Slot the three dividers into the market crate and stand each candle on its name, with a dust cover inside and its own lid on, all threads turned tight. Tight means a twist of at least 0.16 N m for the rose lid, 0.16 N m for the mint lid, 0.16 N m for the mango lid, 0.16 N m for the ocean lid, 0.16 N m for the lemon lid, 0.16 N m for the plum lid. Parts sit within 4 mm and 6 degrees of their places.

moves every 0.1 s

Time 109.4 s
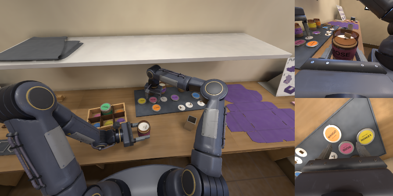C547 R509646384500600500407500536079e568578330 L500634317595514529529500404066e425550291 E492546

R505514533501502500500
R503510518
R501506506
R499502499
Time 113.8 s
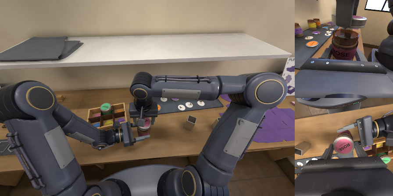C547 R496614314500600500400500495067e573550304 L500634317595514529529500404066e425550292 E492546

R497507493
hold
hold
hold
R500499499500499500500
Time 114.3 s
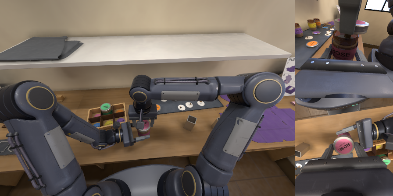C547 R495616314500600500400500495067e572551305 L500634317595514529529500404066e425550292 E492546

hold
hold
hold
R500502503
R500505506
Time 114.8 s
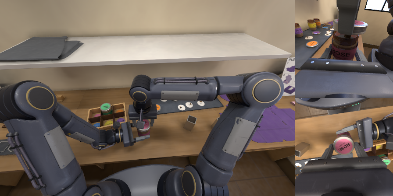C547 R495617315500600500400500494067e572551305 L500634317595514529529500404066e425550292 E492546

R500506505
R500506501
R500507499
R500508499
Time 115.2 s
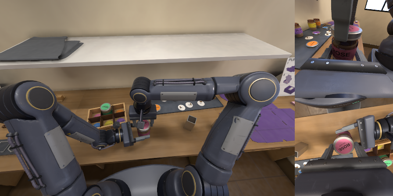C547 R495620316500600500400500495067e572552307 L500634317595514529529500404066e425550292 E492546

R500507499
R500505499500504501500
R500503499500523500500e499496495
R501501499500543500500
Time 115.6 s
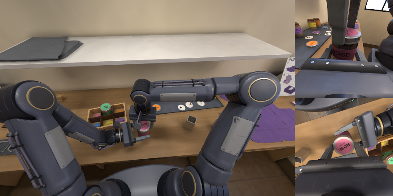C547 R495621316500600500401500516067e572551306 L500634317595515528529500404066e425550292 E492546

R501501499501553500500
R501501499501555500500
R500501499500556500500
R500501499500556500500e494491489
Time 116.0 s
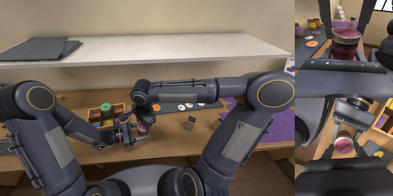C547 R495621316500600500442500582067e570545298 L500634317595515528529500404066e426550292 E492546

R500501499500555500500
R501502499500556500500
R501502499500556500500
R501501499500555500500
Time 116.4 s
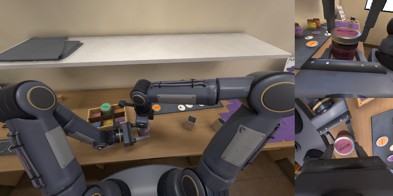C547 R495622316499600500519500598067e567542293 L500634317595515528529500404066e426550292 E492546

R500501499500556500500
R500501499500556500500
R500502499500555500500
R500502499500556500500
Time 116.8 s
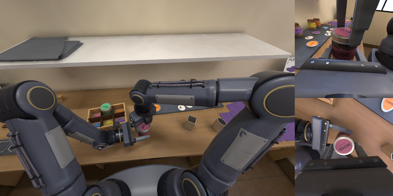C547 R495622316500600500584500554067e565540289 L500634317595514528529500404066e425550292 E492546

R500501499500556500500
R501501499500556500500e497498497
R501502499500556500500
R501502499500556500500
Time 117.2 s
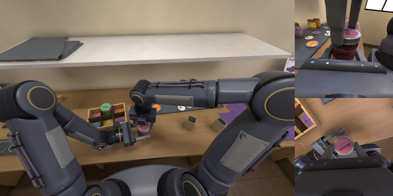C547 R495622316500600500597500477067e563538287 L500634317595514528529500404066e425550292 E492546

R500501499500555500500
R500501499500556500500
R500502499500555500500
R500502499500556500500
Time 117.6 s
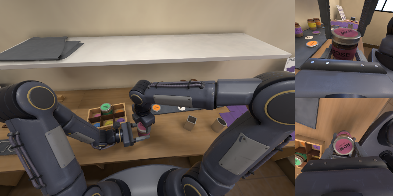C547 R495622316500600500550500414067e562537284 L500634317595514528529499404066e425550292 E492546

R500501499500556500500
R501501499500552500500
R500501499500533500500 L500498499501499500500
hold
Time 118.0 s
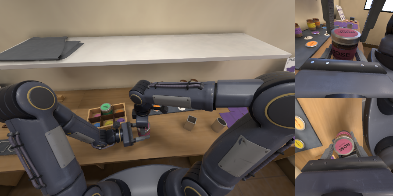C547 R495622316500600500495500400067e560536282 L500634317595514528528500404066e425550292 E492546

R500501500500504500500
hold
R501501499500502500515
hold
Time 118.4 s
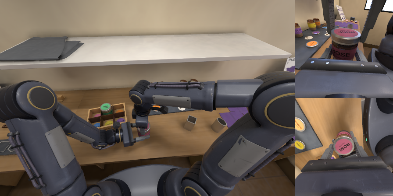C547 R495622316500600500494500400067e560536282 L500634317595514528528500404066e425550292 E492546

hold
hold
hold
hold
R500499499500498500500
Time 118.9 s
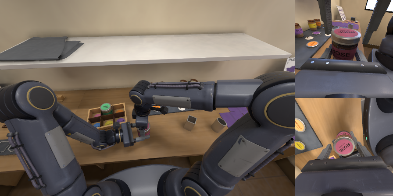C547 R495623316500600500493500400082e560536282 L500634317595514529529500404066e425550292 E492546

R500499499500492498500
R501499499501483496500
R501499500502471492500
R500498500502461490500
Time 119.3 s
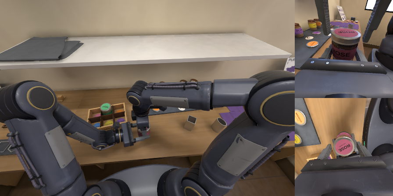C547 R495622316506600502517501402082e558537284 L500634317595514529529500404066e425550292 E492546

R500499500504457489500e493503510
R501499499506456490500
R501500499507456491500
R500500500508457492500
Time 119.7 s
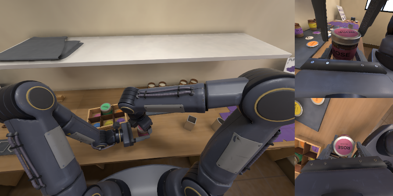C547 R495622316515597517573501431082e557537286 L500634317595514529529500404066e425550292 E492546

R500500500510456494500
R500500500511456496500
R500500500511456497500
R500499500511456499500
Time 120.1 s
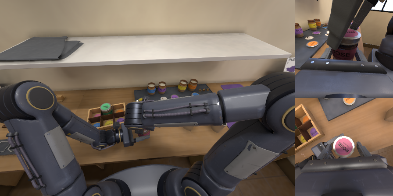C547 R495623316503592539600500490082e563536279 L500634317595514529529500404066e425550292 E492546

R499499500511457501500
R499499499511457503500
R499499499509462503500
R499499499507468504500
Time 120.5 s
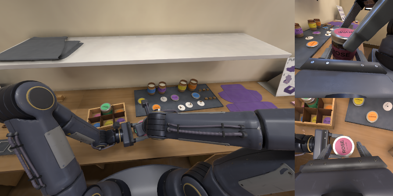C547 R495622317474585546587500549082e574537265 L500634317595514529529500404066e425550292 E492546

R499499498506471504500
R499498498506475504500
R499498499505479504460
R499498500503487503460
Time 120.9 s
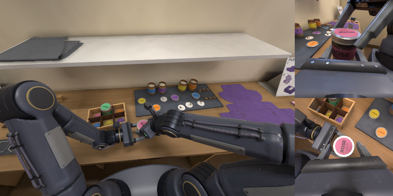C547 R494622317453579539564500577082e579538255 L500634317595514529529500404066e425550292 E492546

R500499499501495501460
hold
hold
R500500499500500499460
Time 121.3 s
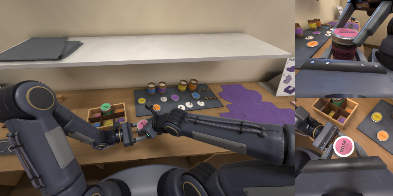C547 R494622316451578537560500580067e579538255 L500634317595514529529500404066e425550292 E492546

R500500499500500500490 L500499499500500500522
R500500499500500500490
R501500499500500500490
hold
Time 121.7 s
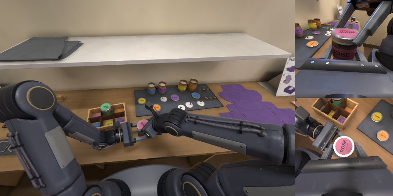C547 R494622316450579537560500580066e579538255 L500634317595514529529500404066e425550292 E492546

hold
hold
R500495500 L500500499500500500522
R503485501500499500500
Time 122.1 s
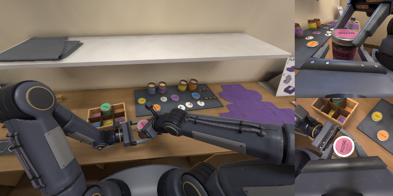C547 R494622317451579537560500580066e579538255 L500634317595514529529500404102e425550292 E492546

R506472502498499500500
R502460502496498500500
R495453503496496500500
R483455509498496500500
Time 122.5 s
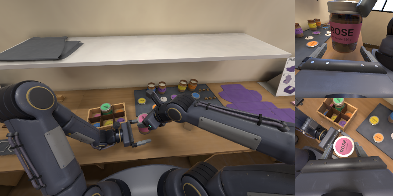C547 R495607318450581531558504582066e582540251 L500634317595514529529500404110e425550292 E492546

R471461515500496500500
R460474519502497500500
R452485520504497501500
R447493521504496501500
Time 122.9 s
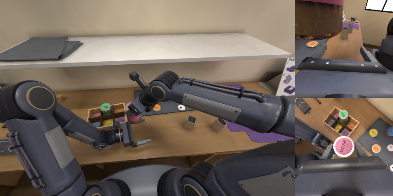C547 R479596326449580530553502585066e574537265 L500634317595514529529500404110e425550292 E492546

R447499519502496501500
R446504517500496501500
R446508515499497501500
R447512513496497500500
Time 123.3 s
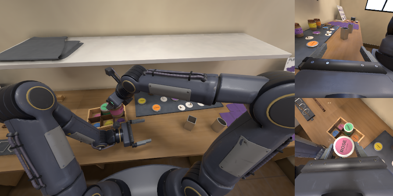C547 R456598333447580528549502587066e557537284 L500634317595514529529500404110e425550292 E492546

R448515510494496500500
R448516510493496501500
R448517510494497501500
R448518510497497501500
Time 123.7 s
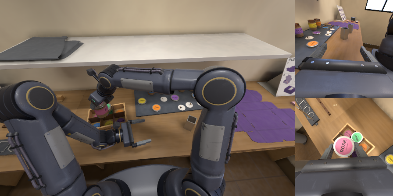C547 R434605338446582517544510589066e538543300 L500634317595514529529500404110e426550292 E492546

R450519511500496501500
R457520517503496501500
R466520523506497502500
R479520527509497502500 L501499499
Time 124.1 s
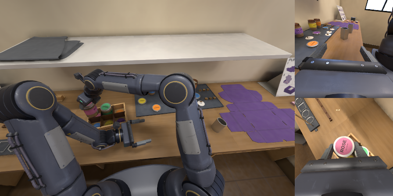C547 R415614345445582517539508592066e520553308 L500634317595514529529500404110e426550292 E492546

R491517526510498502500
R499512517507499501500
R501507506
hold
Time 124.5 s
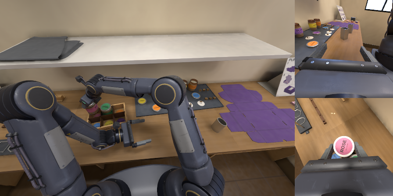C547 R412620353443579523537500593066e517557310 L500634317595514529529500404110e426550291 E492546

hold
R502498499
hold
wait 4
R502498499
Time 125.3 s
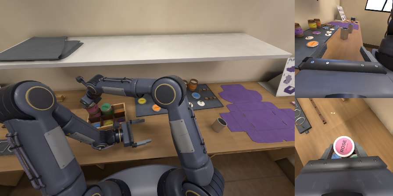C547 R413621353443579523537500593066e517557310 L500634317595514529529500404110e426550291 E492546

hold
hold
hold
R501502499
R500508498
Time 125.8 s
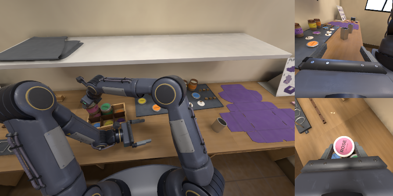C547 R413622353443579523537500593066e517557310 L500634317595514529529500404110e426550291 E492546

R500521499
R501531499
R502531499
R501525499
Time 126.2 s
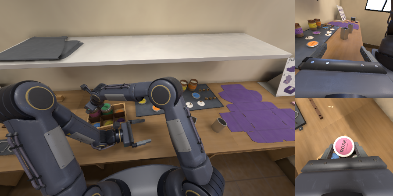C547 R413634352443579523537500593066e515560312 L500634317595514529529500404110e426550291 E492546

R501514499
R501508499
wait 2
R501500499500500500513
hold
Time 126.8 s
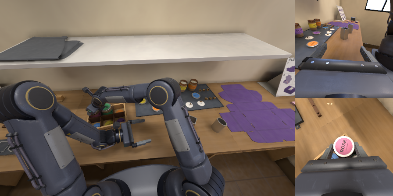C547 R413637353443579523537500593066e514561313 L500634317595514529529500404110e426550291 E492546

hold
hold
hold
hold
R501498499
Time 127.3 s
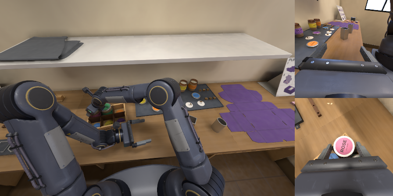C547 R413638352443579523537500593079e514561313 L500634317595514529529500404110e426550291 E492546

R501495499
R501491499
R501486499
R503482500
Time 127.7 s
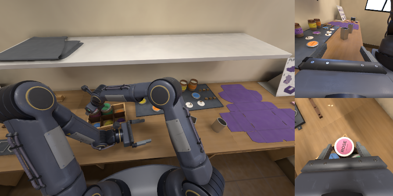C547 R413634352443579523537500593079e514560312 L500634317595514529529500404110e426550291 E492546

R513482505500502500500
R526485511499503499500
R540489516497505499500
R549494519496506499500
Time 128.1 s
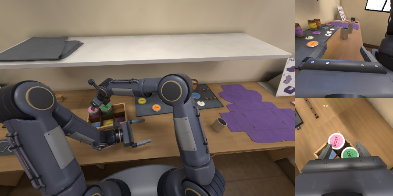C547 R425628358445580524542502591079e522556312 L500634317595514529529500404110e426550291 E492546

R555498521496507498500
R555501520496507497500
R555502520496507497500
R555503521496507498500
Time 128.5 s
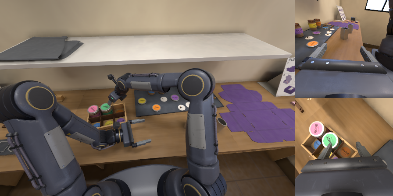C547 R448629367450583525552506585079e537553313 L500634317595514529529500404110e426550291 E492546

R554503520497507498500
R554502521498507498500
R555502521499507498500
R554502521500507498500
